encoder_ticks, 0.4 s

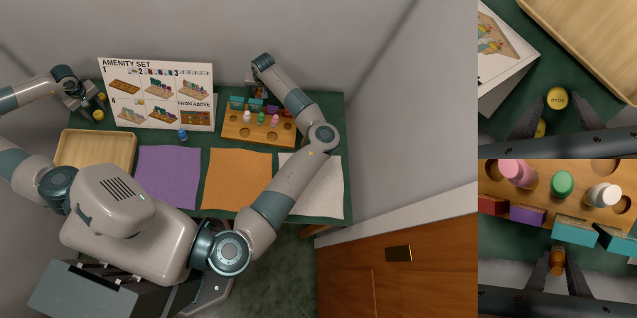R joints 84 23 -89 78 -102 78 -141, 749 -105 52, 20 7 -98, -29 96 0, 31. L joints 71 87 -84 119 -97 79 -80, 424 514 24, 0 0 -100, -92 39 0, 60. Torso joints 631. Base. Camera 57 -270 1161, 32 12 -94, 35 -94 0
3006,2315,1032,2938,884,2930,441,31,2859,3033,1092,3402,941,2950,1138,60,631,0,0,2048

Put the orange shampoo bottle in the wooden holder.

3012,2317,1032,2945,882,2933,446,28,2859,3033,1092,3401,941,2950,1137,60,631,0,0,2048
